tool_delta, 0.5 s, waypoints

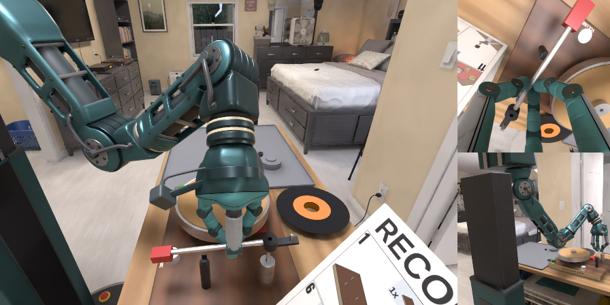R 1 285 255, -1 100 -1, -7 1 100, 4, tips 0 -15 152, 7 4 150, -6 4 151. Base. Camera 423, 0 47 88, 100 1 0

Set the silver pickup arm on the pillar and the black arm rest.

R499501504511513497496t500517491i499491497m506488494 B500500500
